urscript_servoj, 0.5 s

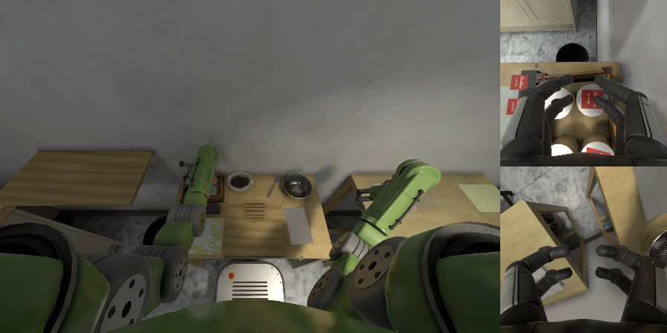R joints 46 -9 54 70 117 152 6, 367 -494 189, 0 0 -100, 43 90 1, 34, tips 18 -25 131, 18 25 131, -18 25 130, -18 -25 130. L joints -2 14 28 44 109 111 -35, 551 322 84, -6 57 -82, 100 -1 -8, 32, tips 18 24 146, 18 -24 147, -18 -24 146, -18 24 147. Torso joints 772. Base. Head 0 55. Camera 103 -2 858, 57 0 -82, 0 -100 0
servoj([0.8045, -0.1543, 0.9353, 1.2132, 2.0428, 2.6480, 0.1100]) # right
rq_move(186) # right
set_thumb([0.018, -0.025, 0.131]) # right
set_index([0.018, 0.025, 0.131]) # right
set_middle([-0.018, 0.025, 0.130]) # right
set_ring([-0.018, -0.025, 0.130]) # right
servoj([-0.0356, 0.2522, 0.4924, 0.7597, 1.9062, 1.9412, -0.6161]) # left
rq_move(191) # left
set_thumb([0.018, 0.024, 0.146]) # left
set_index([0.018, -0.024, 0.147]) # left
set_middle([-0.018, -0.024, 0.146]) # left
set_ring([-0.018, 0.024, 0.147]) # left
set_torso([0.772])
set_base([0.000, 0.000, 0.0000])
set_head([-0.0024, 0.9591])

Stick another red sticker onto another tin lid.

servoj([0.8085, -0.1620, 0.9426, 1.2164, 2.0412, 2.6517, 0.1036]) # right
set_ring([-0.018, -0.026, 0.131]) # right
servoj([-0.0714, -0.1595, 0.7326, 1.1338, 1.8240, 2.0158, -0.6345]) # left
rq_move(255) # left
set_thumb([0.018, 0.014, 0.143]) # left
set_index([0.018, -0.010, 0.142]) # left
set_middle([-0.018, -0.010, 0.142]) # left
set_ring([-0.018, 0.010, 0.142]) # left
